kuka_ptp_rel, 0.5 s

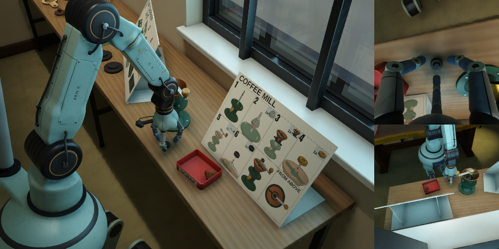R joints 6 13 128 3 27 -43, 344 -40 26, 0 0 -100, 83 56 0, 50, tips 0 -33 146, 29 16 147, -29 17 147. Torso joints 155. Camera -315 -752 988, 54 50 -67, 68 -74 -1

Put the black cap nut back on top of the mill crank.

PTP_REL {A1 0.01, A2 1.17, A3 0.14, A4 0.15, A5 -1.30, A6 -0.18}
GRIP(40.1)
SET_thumb({thumb_x 0.0, thumb_y 4.6, thumb_z -0.7})
SET_index({index_x -5.2, index_y -3.0, index_z 0.0})
SET_middle({middle_x 4.5, middle_y -2.8, middle_z 0.7})
